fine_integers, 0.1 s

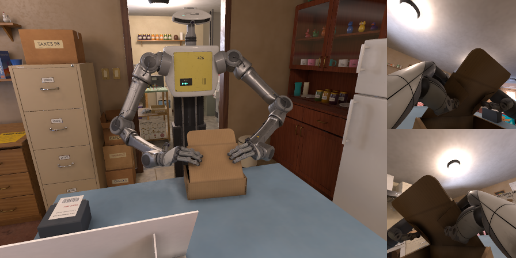R 587 -67 144, 31 92 -24, 68 -4 73, 8, tips 17 38 133, 25 63 135, 7 62 135, -11 61 131. L 593 69 143, 20 -95 -24, -68 4 -73, 12, tips 16 -35 134, 25 -64 136, 7 -63 135, -11 -62 132. Base. Camera 1403 -227 542, -94 16 -31, 18 98 -2
58651,-6724,14428,-11497,-19883,-17641,794,1659,3822,13340,2458,6270,13532,658,6202,13484,-1122,6066,13091,59286,6865,14333,10049,-20146,17091,1161,1606,-3537,13407,2548,-6355,13582,656,-6282,13542,-1149,-6154,13159,0,0,0

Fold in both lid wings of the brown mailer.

58081,-6494,13582,-10806,-20384,-18386,936,1459,3622,13340,2409,6124,13476,653,6262,13459,-1122,6163,13090,58733,6789,13577,9435,-20576,17886,913,1438,-3694,13341,2492,-6072,13473,658,-6243,13535,-1149,-6043,13146,0,13,0
